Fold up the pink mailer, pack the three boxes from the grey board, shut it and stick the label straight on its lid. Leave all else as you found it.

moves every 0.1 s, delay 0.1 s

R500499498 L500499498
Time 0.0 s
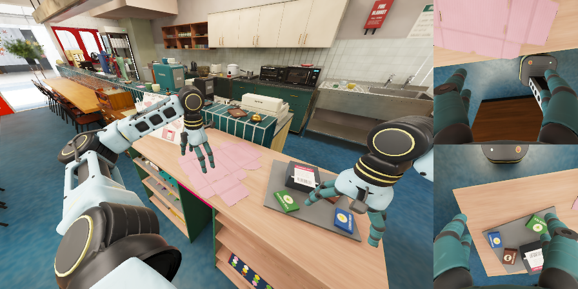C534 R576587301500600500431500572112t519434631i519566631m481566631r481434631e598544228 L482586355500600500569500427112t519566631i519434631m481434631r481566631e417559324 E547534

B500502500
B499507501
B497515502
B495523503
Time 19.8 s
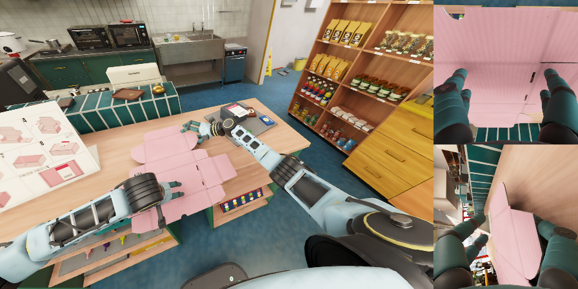C545 R465618386408534519535593505058t519463631i519537631m481537631r481463631e555594310 L451625309483590540408500461112t519565632i519435631m481434631r481566631e395588249 E480545

L490494521519500508500
L489497524521500509500
L490499524521500509500
L492502520520500508500
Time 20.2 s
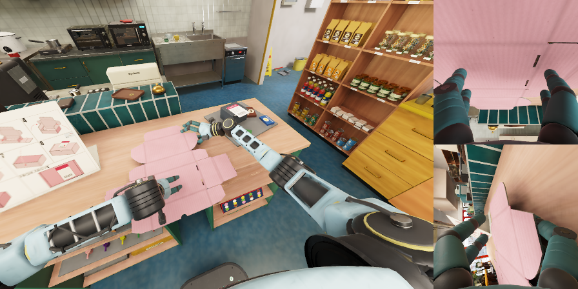C545 R465618386408534519535593505058t519463631i519537631m481537631r481463631e555594310 L449622315476579556408500461112t518565632i519434631m481434631r481566631e395587249 E480545

L494506513515500506500
L497510507511501504500
L499513502507501503500
R500498498502500501500t500505500i500495500m500495500r500505500 L500514500506500502500
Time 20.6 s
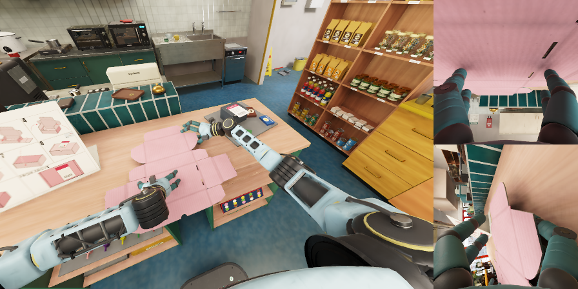C545 R464618386408534519535593505058t519463631i519537631m481537631r481463631e555594309 L446624321471566569408500461112t518565632i519434631m481434631r481566631e395588247 E480545

R501495496506497504500m500499500
R501490493512495507500t500505500i500495500r500505500 L500507500502500501500
R501488491516493510500t500504499i500493499m500491499r500507499 Lt501500500
R502486490518492511500t500510498i500483497m500479497r500517497 Lt502500500
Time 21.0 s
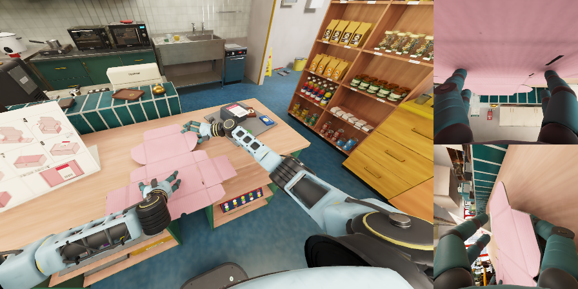C545 R465617385406528519531594513049t519468631i519533631m481537631r481468631e555596309 L446626322470561573408501461112t517566631i519434631m481434631r481566631e395590247 E480545

R503484489518490512500t500514496i500476494m500473494r500523494
R503482489518489512500t500497501i500504501m500499501r500496501
R504482489517488511500t500492502m500507502 Lt503499500
R504482488517487511500i500514503m500512503
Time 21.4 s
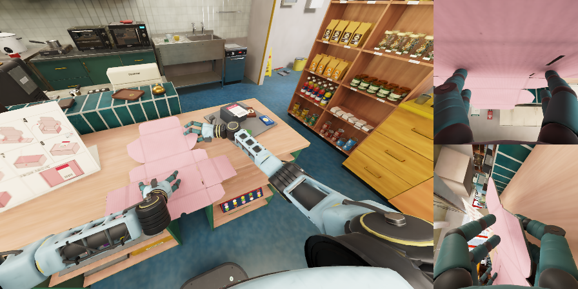C545 R465612382402514514518593532024t519477629i519517628m481522629r481483628e554598307 L446626322470561573408501461112t517567631i519434631m481434631r481566631e395590247 E480545

R505482488517487510500m500506501r500493501
R506483487518487510500t500505500i500501500m500501500r500503500
R506484487518486509500t500507499i500489498m500489498r500510498
R506486487519485509500t500514497i500475494m500475494r500522494
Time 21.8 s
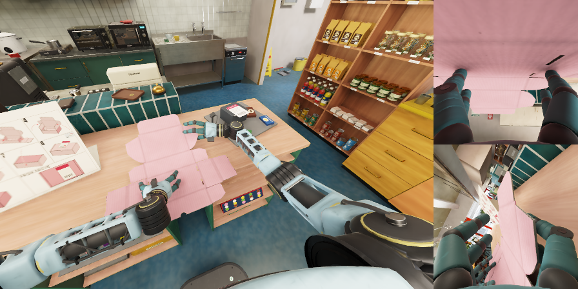C545 R467606378400502501502586551047t519470631i519533631m481535632r481470631e552597308 L446626322470561573408501462112t518567631i519434631m481434631r481566631e395590247 E480545

R506486486519485508500t500519493i500465487m500464487r500531487 Lt503498501
R507486485520485508500t500514494i500474489m500472489r500523490
R508485484520485507500t500491503i500513504m500509503r500485505
R509485482520485507500t500485506i500523509m500518506r500476509
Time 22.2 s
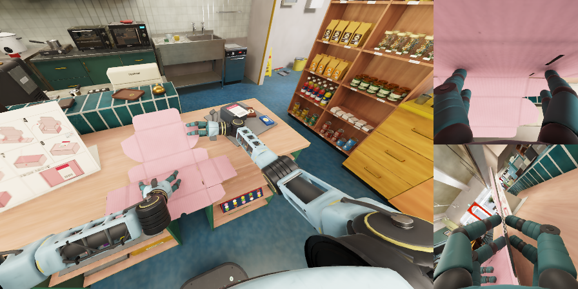C545 R469602374401494485485573567000t519488626i519504623m481511626r481496623e548593311 L446626322470561573408500462112t518566631i519433631m481434631r481566631e395590247 E480545

R510485479521487506500t500486505i500526508m500520506r500476508
R509485476522489507500t500495501i500518504m500513503r500490502
R510487474522493507500t500499500r500498500 Lt503499500
R511489472522496508500t500501499m500501500 Li500501500
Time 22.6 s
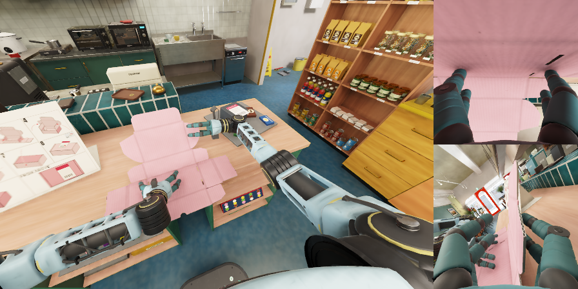C545 R472597367405492469470554579041t519473631i519531632m481532632r481473632e548590312 L446626322470561573408500462112t518566631i519433631m481434631r481566631e395590247 E480545

R511491471522498509500t500501500i500499500m500497500e526525483
R511492470522499509500i500496499m500495499r500501500e525524482 Lt504498501
R511494470521499509500i500494499m500493499
R511496470521499509500i500493499m500492499
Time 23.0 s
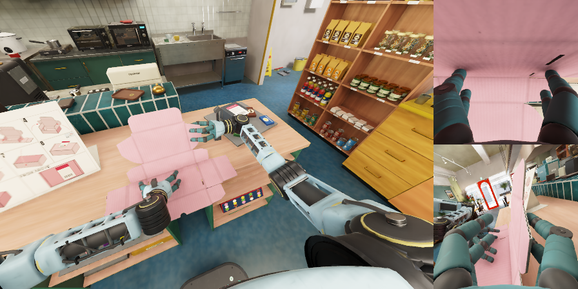C545 R476594359407492465464530588044t519474631i519535633m481534633r481474631e556598307 L446625322470561573407500462112t518566631i519434631m481434631r481566631e394590247 E480545

R512499470521499510500i500493499m500491499
R512500470522499510500i500493499m500491499
R512503471522499509500m500492498 Li500501501
R512505471521499509500i500497500m500493498
